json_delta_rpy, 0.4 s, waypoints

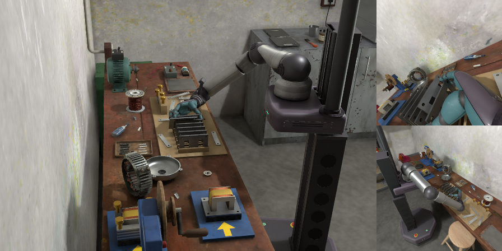R 470 -176 82, -21 95 -21, 97 23 9, 96, tips 14 -14 121, 21 105 123, 4 114 121, -14 113 119, -28 105 101. Base. Camera 387 1650 994, 4 -89 -46, -100 -5 2

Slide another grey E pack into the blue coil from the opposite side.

{"arm": {"position": {"x": 0.8, "y": -2.2, "z": 12.9}, "rotation": {"roll": -0.1, "pitch": 0.0, "yaw": -0.1}, "grip": 0.97, "thumb": {"thumb_x": -1.2, "thumb_y": 4.4, "thumb_z": 0.9}, "index": {"index_x": 0.0, "index_y": -0.4, "index_z": 0.2}, "middle": {"middle_x": 0.3, "middle_y": -5.0, "middle_z": 1.4}, "ring": {"ring_x": 2.3, "ring_y": -5.9, "ring_z": 1.9}, "little": {"little_x": -0.1, "little_y": 0.6, "little_z": -0.2}}, "base": {"forward": 0.0, "left": -0.1, "turn_left": 0.0}}
